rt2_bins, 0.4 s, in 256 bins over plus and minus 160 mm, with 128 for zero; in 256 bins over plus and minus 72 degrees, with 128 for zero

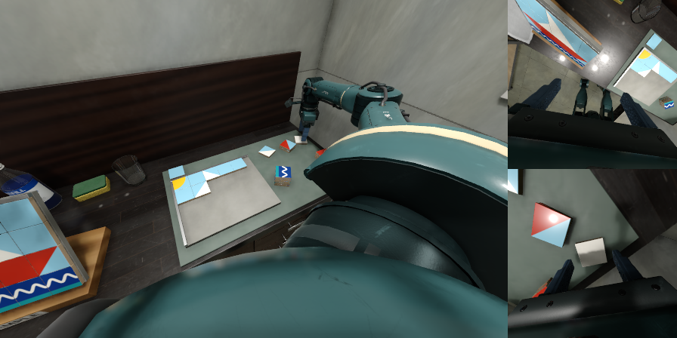R 401 -684 51, -1 0 -100, 67 -74 0, 72. L 462 122 375, 0 0 -100, 1 -100 0, 110. Base. Head -45 46. Camera 87 -57 501, 49 -49 -72, -70 -71 0

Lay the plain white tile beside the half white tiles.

0 129 128 114 128 128 128 88 128 128 128 128 128 128 0 128 128 128 128 128
